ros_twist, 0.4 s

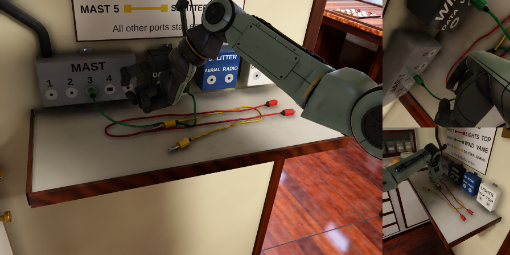R 754 160 99, 39 88 -28, 24 -39 -89, 12, tips 22 35 129, 23 78 130, 8 52 90, -14 48 80. Camera 160 463 415, 65 -55 -52, -62 -79 6

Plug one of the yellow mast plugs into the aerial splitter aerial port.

twist: {linear: {x: -0.057, y: -0.033, z: -0.008}, angular: {x: -0.39, y: -0.30, z: 0.48}}
gripper: {position: 0.011}
thumb: {thumb_x: 0.000, thumb_y: 0.000, thumb_z: 0.000}
index: {index_x: 0.000, index_y: 0.000, index_z: 0.000}
middle: {middle_x: 0.000, middle_y: 0.000, middle_z: 0.000}
ring: {ring_x: 0.000, ring_y: 0.000, ring_z: 0.000}
